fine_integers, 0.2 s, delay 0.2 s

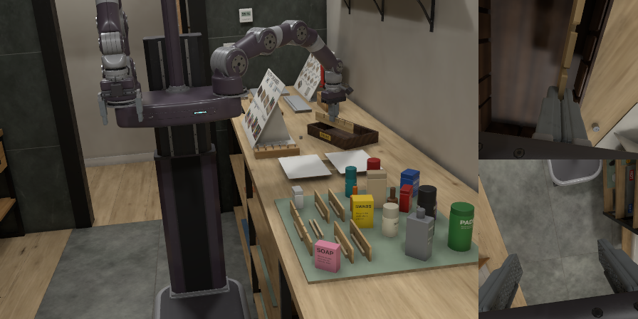R 305 -166 316, 0 0 -100, 0 100 0, 94. L -216 644 98, 0 0 -100, 34 -94 0, 5. Base. Camera 1832 34 705, -94 9 -34, 12 99 -7
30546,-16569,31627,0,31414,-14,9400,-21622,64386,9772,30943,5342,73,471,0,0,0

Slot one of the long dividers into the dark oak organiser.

30535,-16548,31633,0,31423,0,9400,-21669,64701,7479,30937,5202,95,0,4,6,-6
